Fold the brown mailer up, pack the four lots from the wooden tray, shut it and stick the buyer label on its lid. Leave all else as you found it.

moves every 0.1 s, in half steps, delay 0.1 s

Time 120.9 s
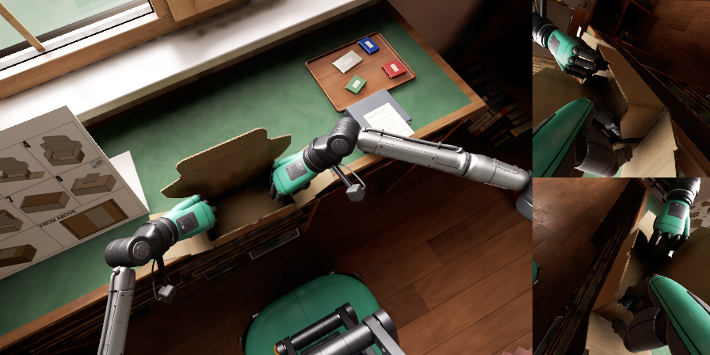C569 R502668307497600505407499463000t517545621i522556622m508557620r490538604l476547603e600604284 L451668294484590540407501462000t515463624i525452625m506450625r490457556l478458551e437615186

Rl500498501
Rr500500501l502496499
hold
hold
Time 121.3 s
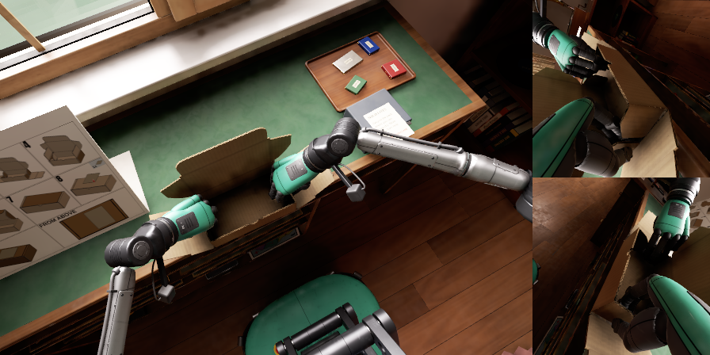C569 R502668307497600505407499463000t517545621i522556622m508557620r490539606l477545604e600604284 L451668294484590540407501462000t515463624i525452625m506450625r490457556l478458551e437615186

hold
hold
Rr499505506l498508504
Rr499506506
Rr499507506
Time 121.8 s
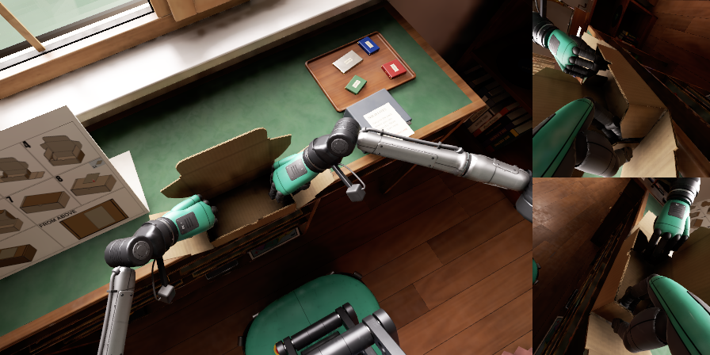C569 R502668307497600505407499463000t517545621i522556622m508557620r489541610l476549606e600604284 L451668294484590540407501462000t515463624i525452625m506450625r490457556l478458551e437615186

Rr500501501l498505501
Rr500498499l498505500
Rr500497498l498504500
hold
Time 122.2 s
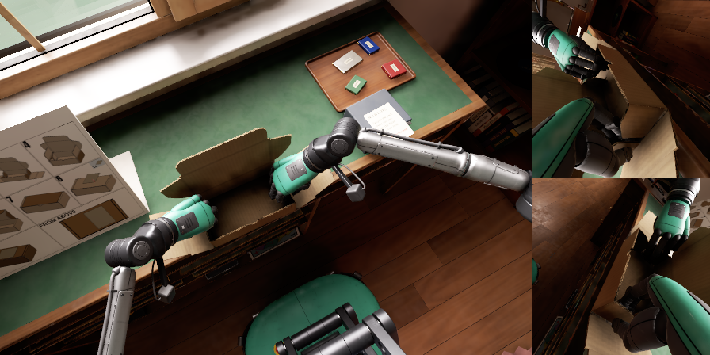C569 R502668307497600505407499463000t517545621i522556622m508557620r489543612l474555607e600604284 L451668294484590540407501462000t515463624i525452625m506450625r490457556l478458551e437615186

hold
hold
hold
R502506496502502499500
R502496490504504499500
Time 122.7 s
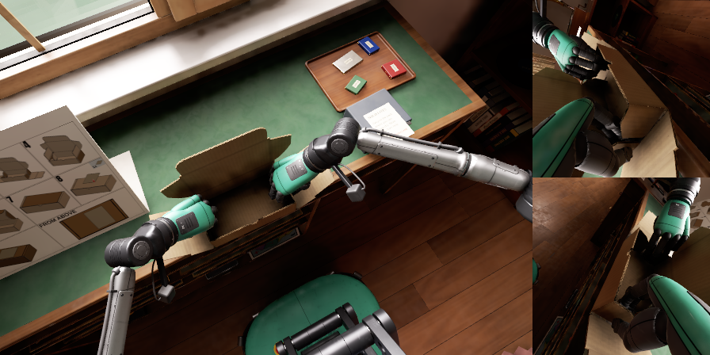C569 R502668307497600505407499463000t517545621i522556622m508557620r489543611l473556607e600604284 L451668294484590540407501462000t515463624i525452625m506450625r490457556l478458551e437615186

R506488485510502502500
R507482481517500504500
R509482477522500508500
R508482478522500508500
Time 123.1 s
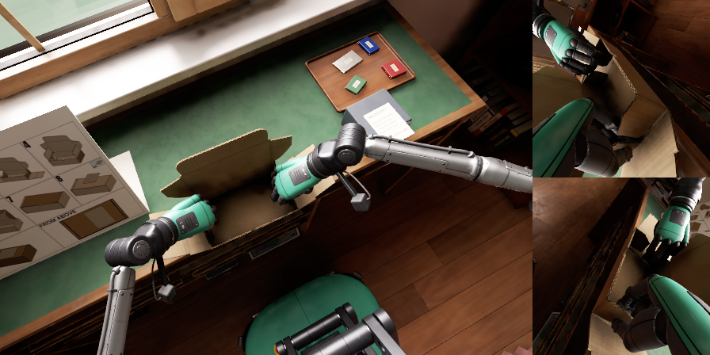C569 R503665305495599513407500465000t517545621i522556622m508557620r489542611l472557607e604603283 L451668294484590540407501462000t515463624i525452625m506450625r490457556l478458551e437615186

R506488485515500506500
hold
hold
hold
